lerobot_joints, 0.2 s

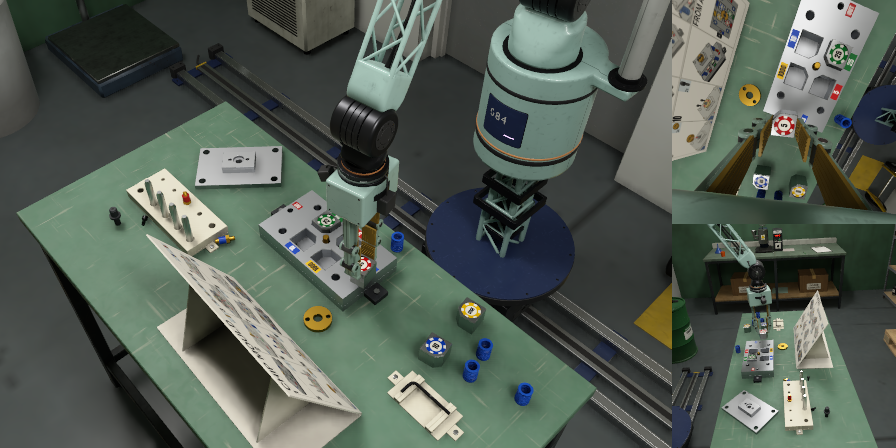R joints -10 41 105 1 32 86, 785 133 127, 2 2 -100, -98 -22 -2, 45. Torso joints 167. Base. Camera 1390 741 1198, -44 -50 -75, -74 67 -1
{"j1.pos": -9.6, "j2.pos": 41.3, "j3.pos": 105.2, "j4.pos": 1.5, "j5.pos": 32.4, "j6.pos": 85.8, "grip.pos": 26, "t1.pos": 166.5, "forward.pos": 0.0, "left.pos": 0.0, "turn_left.pos": 0.0}

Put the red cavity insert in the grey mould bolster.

{"j1.pos": -6.7, "j2.pos": 39.7, "j3.pos": 109.1, "j4.pos": 0.3, "j5.pos": 30.9, "j6.pos": 89.8, "grip.pos": 20, "t1.pos": 166.6, "forward.pos": 0.0, "left.pos": -0.1, "turn_left.pos": 0.0}
